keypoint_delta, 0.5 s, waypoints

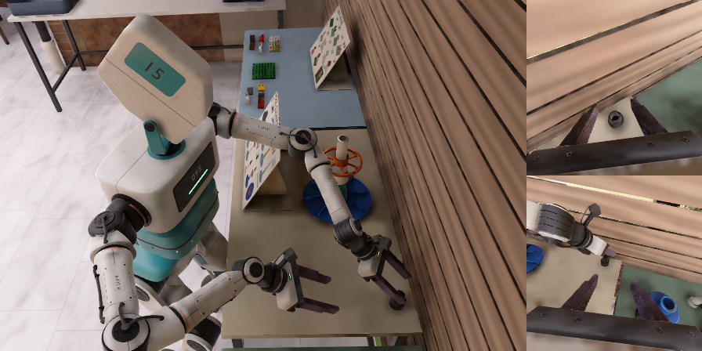R 125 996 550, 78 62 10, 12 0 -99, 76. L 357 1107 627, 65 71 -28, -40 0 -92, 76. Base. Camera 1212, -3 71 71, 100 5 0

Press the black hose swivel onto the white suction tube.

R501500501500500500500500500 L500513503501500499500500499 B500500501
